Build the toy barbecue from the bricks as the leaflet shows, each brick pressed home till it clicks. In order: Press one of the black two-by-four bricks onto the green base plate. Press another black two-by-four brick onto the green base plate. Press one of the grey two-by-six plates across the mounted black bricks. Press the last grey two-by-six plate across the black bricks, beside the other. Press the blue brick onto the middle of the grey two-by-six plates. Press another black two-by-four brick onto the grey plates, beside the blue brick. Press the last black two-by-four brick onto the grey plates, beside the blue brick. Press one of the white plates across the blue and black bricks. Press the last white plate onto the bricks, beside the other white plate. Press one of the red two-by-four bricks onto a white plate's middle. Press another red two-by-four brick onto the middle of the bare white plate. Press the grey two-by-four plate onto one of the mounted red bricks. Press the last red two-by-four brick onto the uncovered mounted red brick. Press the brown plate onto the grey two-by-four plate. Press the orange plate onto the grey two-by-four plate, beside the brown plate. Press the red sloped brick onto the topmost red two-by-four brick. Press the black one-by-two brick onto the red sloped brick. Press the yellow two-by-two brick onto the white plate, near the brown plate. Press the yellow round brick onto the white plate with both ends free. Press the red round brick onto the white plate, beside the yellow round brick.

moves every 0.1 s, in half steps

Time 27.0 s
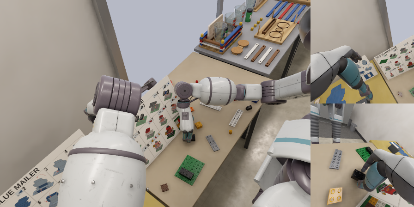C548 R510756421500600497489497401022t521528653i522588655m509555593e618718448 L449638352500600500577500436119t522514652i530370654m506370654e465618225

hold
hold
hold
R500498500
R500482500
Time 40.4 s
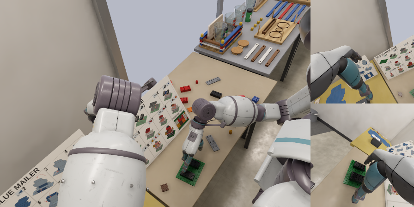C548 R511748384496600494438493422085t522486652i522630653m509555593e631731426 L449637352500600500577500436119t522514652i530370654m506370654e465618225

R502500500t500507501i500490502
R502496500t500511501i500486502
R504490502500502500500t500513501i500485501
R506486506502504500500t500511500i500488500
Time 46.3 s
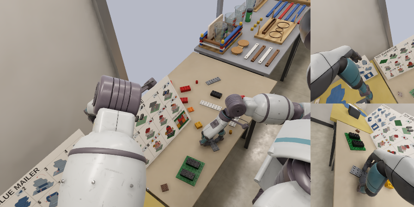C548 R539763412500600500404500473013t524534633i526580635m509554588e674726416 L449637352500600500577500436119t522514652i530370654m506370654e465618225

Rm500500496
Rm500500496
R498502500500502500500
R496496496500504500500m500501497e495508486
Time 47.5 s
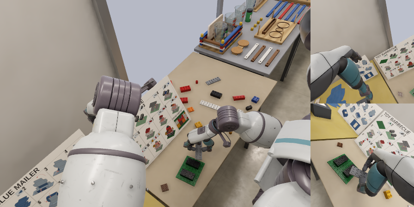C548 R517745391501600499403502525013t524534634i526580635m509556580e644740387 L449637352500600500577500436119t522514652i530370654m506370654e465618225

R424500427502554500500e401506510
R445514449500538502500e431500520
R464526466500524502500e461498524
R485540483e493498520
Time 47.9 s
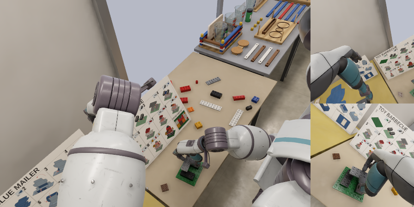C548 R505747379501600499415501552013t524534634i526580635m509556580e629741390 L449638352500600500577500436119t522514652i530370654m506370654e465618225

R496540494500504500500e509498511
R502534500
R500518500
R500508500
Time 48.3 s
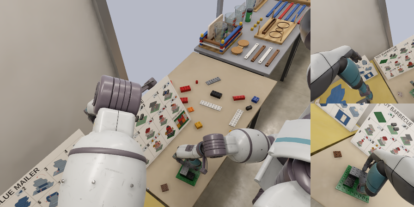C548 R504754379501600499416501554013t524534634i526580635m509556580e630741391 L449637352500600500577500436119t522514652i530370654m506370654e465618225

hold
hold
R500500500
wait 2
R502502502494502504500e507500510
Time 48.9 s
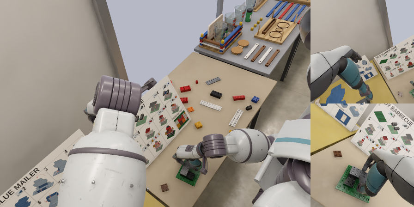C548 R504754379501600499416501554013t524534634i526580635m509556580e631741391 L449637352500600500577500436119t522514652i530370654m506370654e465618225

R502504504490504505500e513498521
R504506504492504504500e508496529
R502504502e500494530
R502506498e499496520
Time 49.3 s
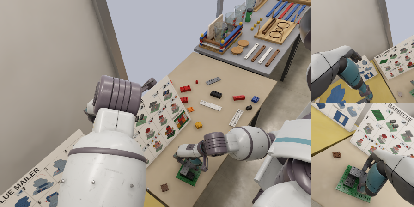C548 R504755379498600494417502555013t524534634i526580635m509556580e632740396 L449637352500600500577500436119t522514652i530370654m506370654e465618225

R500506498
R500506500
hold
R500504502
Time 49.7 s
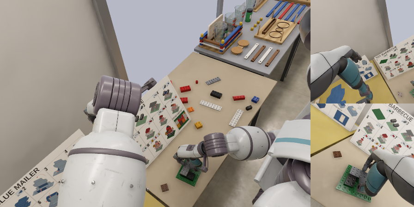C548 R505755379498600494417502555013t524534634i526580635m509556580e632740397 L449637352500600500577500436119t522514652i530370654m506370654e465618225

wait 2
R500502500t500502499i500498499
R500500502t500501500i500500501
R500498502t500499500i500501500
hold
Rt500498500i500502500
R500498500t500496500i499505500m500499505
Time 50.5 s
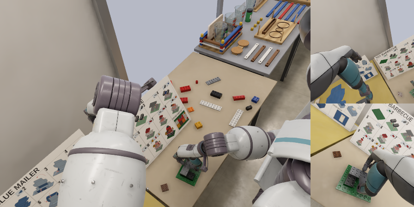C548 R505755379499600494417502555015t524533634i526581635m509556580e632740397 L449638352500600500577500436119t522514652i530370654m506370654e465618225

R500494500t500495500i499507500m500498509
R500488500t500503500i500497500m500499512
R500484500t500506500
R500484500t500505500i501495500
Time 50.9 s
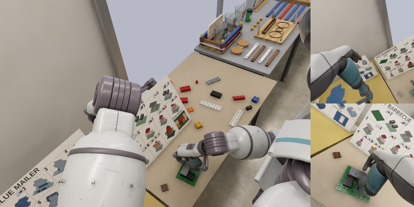C548 R505753379499600494417502555015t524533634i526581635m509554591e631740397 L449637352500600500577500436119t522514652i530370654m506370654e465618225

R500490500502500502500t500504499i501495500
R500496498506500502500i501495500
R500502498508500502500i500495500
R500502500508500502500t500502500i500495500
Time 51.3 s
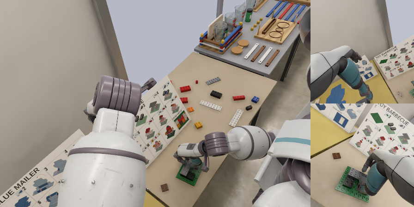C548 R505752379497600497417499555008t524537633i527576635m509554592e631740397 L449638352500600500577500436119t522514652i530370654m506370654e465618225

R502502500506500502500t500503500i500495500
R502502498506500504500t500503500
R502502500508500504500t500504500
R502504500508500502500t500504500
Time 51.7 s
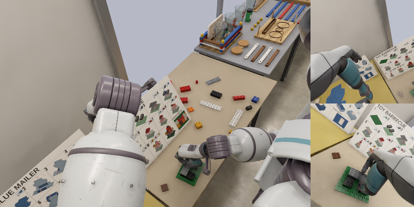C548 R505752379495600502417495555002t524540633i527571635m509554592e633740397 L449638352500600500577500436119t522514652i530370654m506370654e465618225

R500504500t500504500
R500508498t500504500
R500512500t500501499i500498499
R500516500t500503498i501496498m500500498
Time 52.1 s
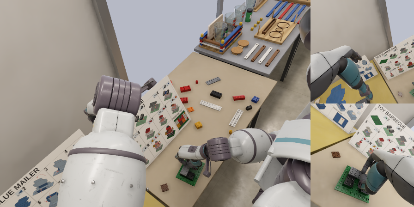C548 R505754379494600504417493555000t524544633i527570635m509554592e633740397 L449637352500600500577500436119t522514652i530370654m506370654e465618225

R500520500t501504498i501494498m500499496
R502524500t501505499
R502528500m500500496
R502532500m500500496
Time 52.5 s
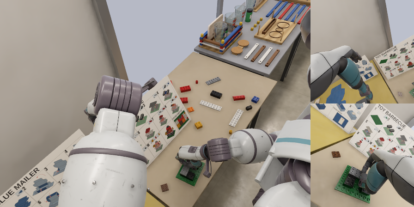C548 R505755379494600504417493555000t525548630i528565632m509554588e634740397 L450637352500600500577500436119t522514652i530370654m506370654e465618225

R502536500t500500501i500500501m500500496
R502538500t500499502i500501502m500500496e512500507
Rm500500496
Rm500500496
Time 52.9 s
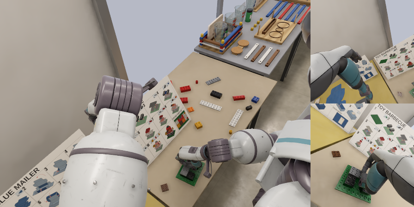C548 R505755379493600504417492555000t525549629i528566631m509554583e635740398 L450637352500600500577500436119t522514652i530370654m506370654e465618225

Rt500501502i500499502m500500497
Ri500498502m500501497
hold
R500532500m500502499
R500526500
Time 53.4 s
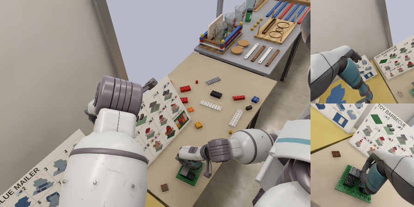C548 R505755379493600503417492555000t525549629i529566631m509555579e634740398 L450638352500600500577500436119t522514652i530370654m506370654e465618225

R500518500
R500510500
R500502500i499500501m500499501
R500496500t500497502i499504502m500498506
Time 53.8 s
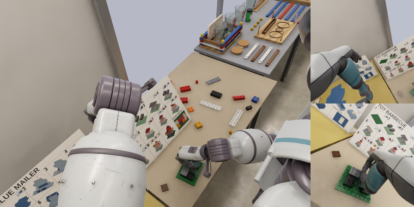C548 R505755379494600504417493555000t525549630i528565632m509556579e634740397 L449638352500600500577500436119t522514652i530370654m506370654e465618225

R502488504500498500500t500494503i499508503m500501509
R503478510500496500500t499490503i498511503m500499511
R512478529500486500500t499489502i498512502m499500509
R521482553500474500500t500488501i498512500e529478586
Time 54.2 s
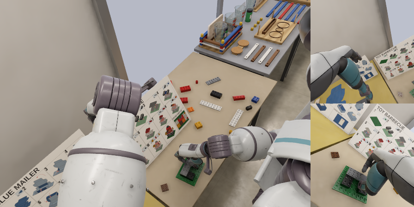C548 R505751381494600504415493552005t524540633i526577636m509554591e634740400 L449637352500600500577500436119t522514652i530370654m506370654e465618225

R531492584500460498500t500488500i498512499
R540498607498448498500t501489502i499510500e574444643
R545500621496442498500t500493500e585424655
R549502625496440498500
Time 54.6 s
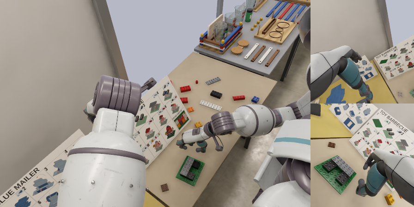C548 R513750400494600502403494521025t524527635i525590635m508555593e647729427 L449637352500600500577500436119t522514652i530370654m506370654e465618225

R549500627498438498500i500501500
R548502629496436498500
R548500631496436498500
R548500633496438498500
